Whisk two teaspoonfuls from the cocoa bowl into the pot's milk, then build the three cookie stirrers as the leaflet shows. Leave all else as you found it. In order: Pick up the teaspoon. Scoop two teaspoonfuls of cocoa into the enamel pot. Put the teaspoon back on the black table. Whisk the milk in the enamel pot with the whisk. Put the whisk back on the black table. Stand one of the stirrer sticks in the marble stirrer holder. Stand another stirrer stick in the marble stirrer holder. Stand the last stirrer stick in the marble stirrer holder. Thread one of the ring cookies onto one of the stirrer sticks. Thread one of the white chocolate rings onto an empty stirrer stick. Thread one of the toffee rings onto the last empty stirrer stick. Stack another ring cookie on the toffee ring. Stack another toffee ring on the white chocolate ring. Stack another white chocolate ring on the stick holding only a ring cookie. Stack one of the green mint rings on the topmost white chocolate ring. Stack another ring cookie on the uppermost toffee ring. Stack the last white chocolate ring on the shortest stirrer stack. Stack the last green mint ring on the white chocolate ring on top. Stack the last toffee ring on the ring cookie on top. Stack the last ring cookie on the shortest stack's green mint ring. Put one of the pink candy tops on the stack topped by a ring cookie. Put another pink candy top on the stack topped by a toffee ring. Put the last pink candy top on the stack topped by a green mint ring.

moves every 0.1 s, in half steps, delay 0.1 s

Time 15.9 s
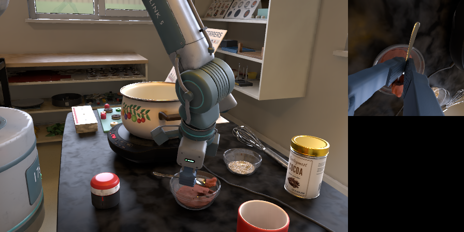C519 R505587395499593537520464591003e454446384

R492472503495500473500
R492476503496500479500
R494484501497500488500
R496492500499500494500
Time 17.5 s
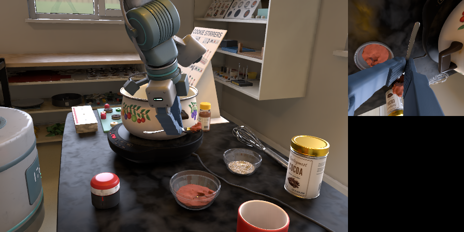C519 R498562414520593531522465591003e425425399

R469424589502510500500
R469432591502510500500
R472450580502510500500
R475466564502508500500
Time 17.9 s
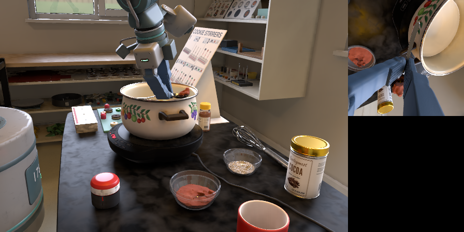C519 R492547432522593529529466589003e410419405

R480476554502508500500
R481480552502506500500
R480484554502506500500
R478490554502506500500
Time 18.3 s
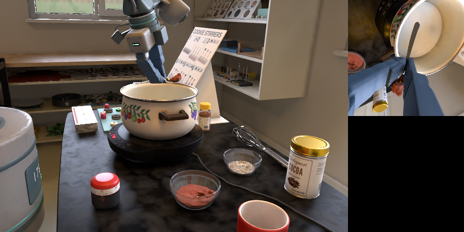C519 R488543443523593528534465588003e405418407

R480492556500508500500
R480494556500508500500
R480498556502508500500
R478502554502506500500
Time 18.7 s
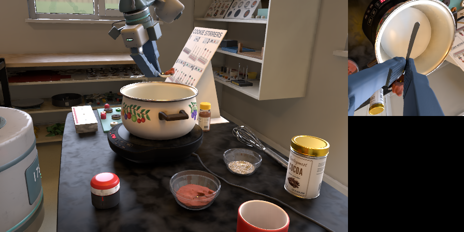C519 R484542455525593526539466586003e403418410

R478504554502506500500
R478504554502506500500
R480506554505506507500
R481506548509506513500
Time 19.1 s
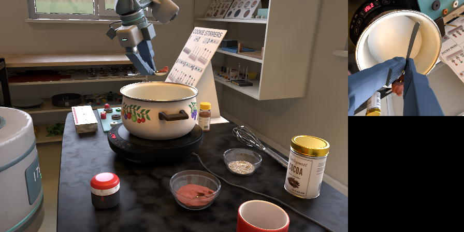C519 R480543466526593526543465583003e404419414

R487500529512504519500
R493492511516502524500
R498488500517500526500
R500488500517500526500
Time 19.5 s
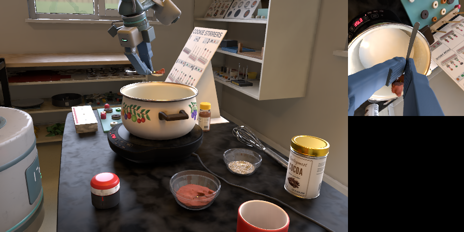C519 R478544472513593533550465579003e408420415

R500488500517500526500
R500490500517500526500
R498490500517498526500
R498490500517498526500
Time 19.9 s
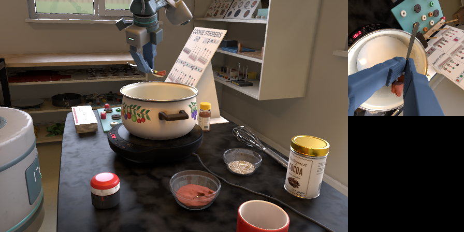C519 R479542472497590544557465575003e415422415

R502488498517500526500
R502488498517500526500
R502490498515500526500
R500490498515500526500
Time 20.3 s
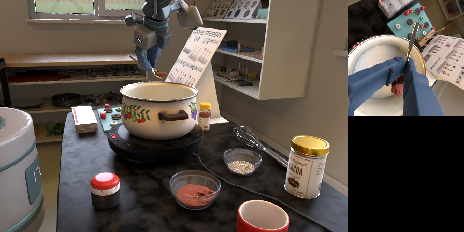C519 R479540472481581555563467571003e424425414

R500490498517500528500
R502490498517500528500
R504492496517500526500
R504492496517500526500
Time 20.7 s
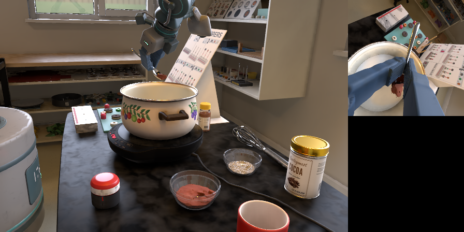C519 R480538472466570563569472567003e434430413

R502490498517500526500
R504490498517500526500
R504492496517500526500
R504492496517500526500
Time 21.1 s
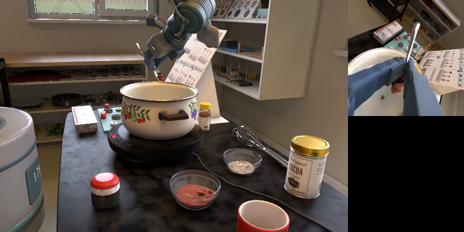C519 R481537471455555571573477564003e444436412

R504494496515500526500
R504494498515500526500
R506494497517500528500
R506494497517500528500
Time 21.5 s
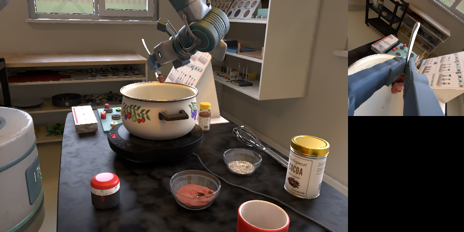C519 R483536471447537576577484562003e453444411

R506494497517500526500
R504494496516500524500
R504494496514500520500
R502496498511502515500
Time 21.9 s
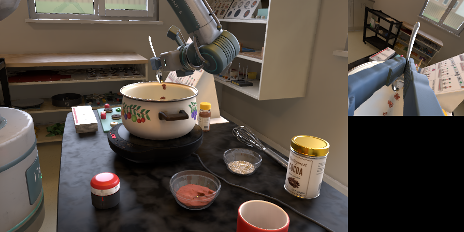C519 R484535470442520579579490561003e459450411

hold
hold
R498498500
hold
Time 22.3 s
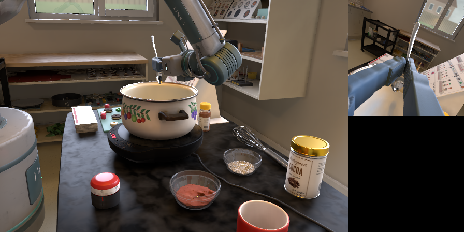C519 R485535470441513580580493560003e461454410

hold
hold
hold
hold
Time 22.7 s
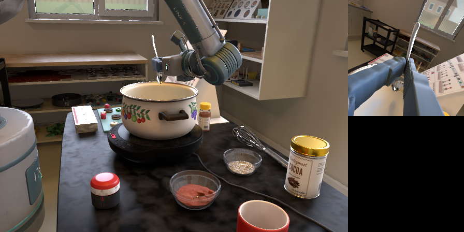C519 R485535469441513580580493560003e462454410

hold
hold
hold
hold
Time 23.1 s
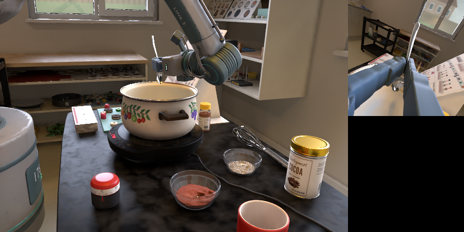C519 R485535469441513580580493560003e461454410

hold
hold
hold
hold
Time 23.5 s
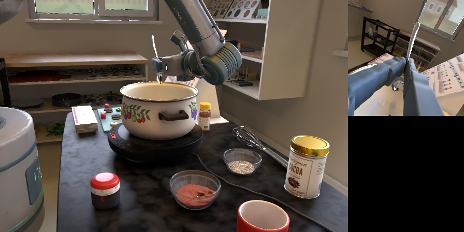C519 R485535469441513580580493560003e461454410

hold
R499494486496494496500
R501488470493486491500
R503486452489478485500
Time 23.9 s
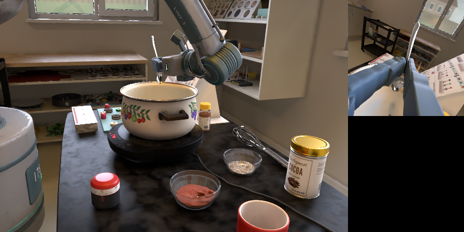C519 R485535469441514579579492561003e461453410

R504486442488474481500
R506490436488470479500
R507496434488470477500
R507504434488470477500
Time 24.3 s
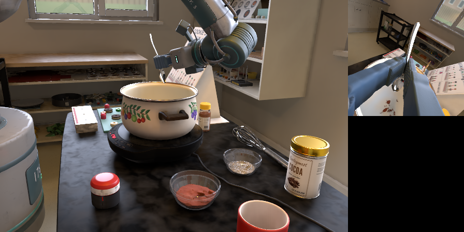C519 R487532456429529564564488576003e460451408

R507508432490470475500
R509512433492468475500
R509518433495468473500
R509524435495468473500
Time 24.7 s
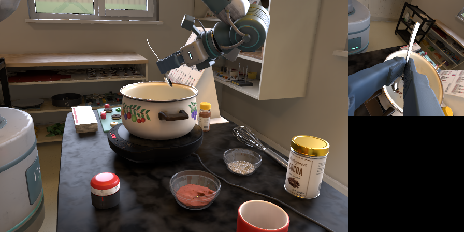C519 R488534444425544549547484587003e459451407

R509530435497470474500
R511534433499470474500
R511540433501470474500
R511544433501468474500
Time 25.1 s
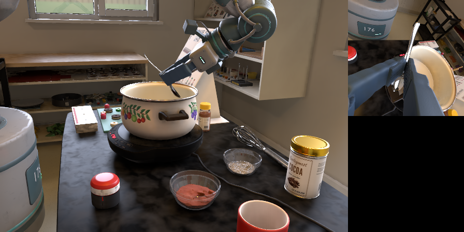C519 R491541428426560531522478595003e459450405

R511548435503468474500
R511552435505470472500
R511554435507470473500
R511554435507470475500
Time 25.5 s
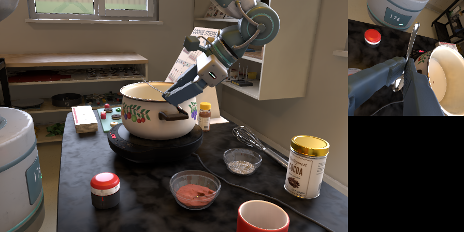C519 R493550417431570519500474597003e459450403

R512554437509470475500
R512556437511470475500
R514556437512470477500
R512556441512472479500
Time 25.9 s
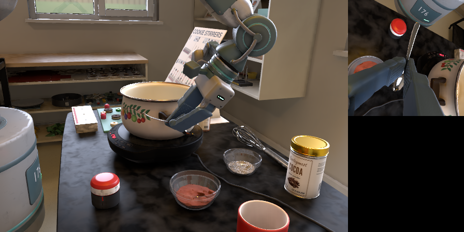C519 R496562403441580511475469592003e459450399

R512554445512474479500
R506544456510480483500
R505530470507486489500
R501514486503492494500
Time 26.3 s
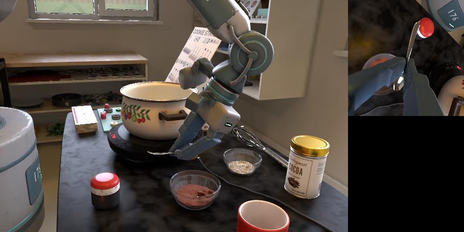C519 R499574391451587509454466582003e461453393

R500504496
R498498502
hold
R496498502500500502500
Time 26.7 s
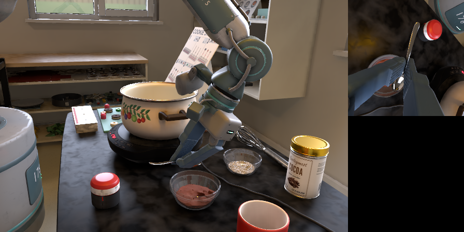C519 R499576390452588508451466580003e461453393

R496498500495500508500
R494500497489500513500
R494502497484500518500
R492504497482500522500
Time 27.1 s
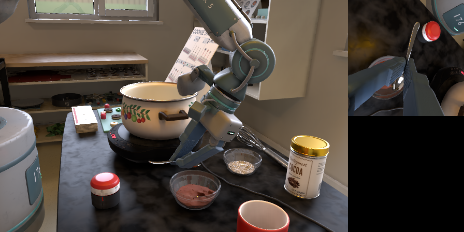C519 R499576390448586505453466581003e463455393

R490504495481500524500
R490504495481500526500
R490502495481500526500
R492504497481500524500
